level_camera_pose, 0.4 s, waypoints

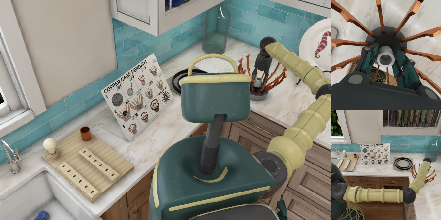R 562 1037 1442, 0 100 0, 90 0 -44, 48. Base. Camera 1143, 1 66 75, 100 -1 0
R641759611500600500590500456048 B500500500

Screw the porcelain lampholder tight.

R640759610500600500593500538048
